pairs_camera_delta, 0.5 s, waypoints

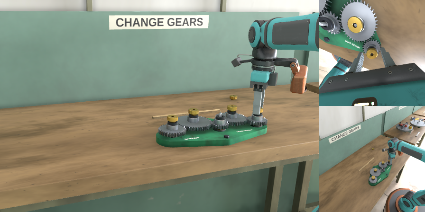R 306 5 1100, -2 95 30, 41 -27 87, 50. Base. Camera 408, 2 -95 -30

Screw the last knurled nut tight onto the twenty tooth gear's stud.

position x=+0 y=-33 z=+3 rotation rx=+0.2 ry=-11.1 rz=-3.6 | base forward=+0 left=+0 turn_left=+0.0
